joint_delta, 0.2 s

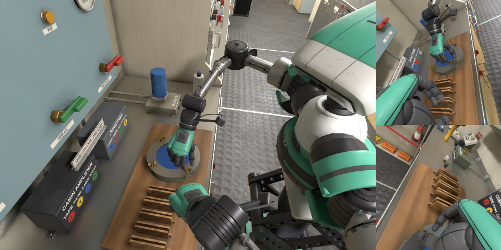R joints 99 43 -100 113 91 -45 -5, 425 3 80, 0 -1 -100, 27 96 -1, 4, tips 39 31 123, 20 58 126, 6 43 74, -10 40 66, -21 39 59. L joints 83 93 -59 127 118 -71 -28, 364 254 220, 0 0 -100, -46 89 0, 25, tips 15 -27 124, 23 -67 126, 6 -68 125, -10 -40 66, -22 -39 59. Torso joints 259. Base. Camera 366 493 722, 8 -73 -68, -99 -14 4

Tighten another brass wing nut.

R474489528455599470317501t500500501i500503500m500500500r500500500l500500500 L500501500501501500500499t500500500i500500500m500500500r500499499l500500500 B500500500
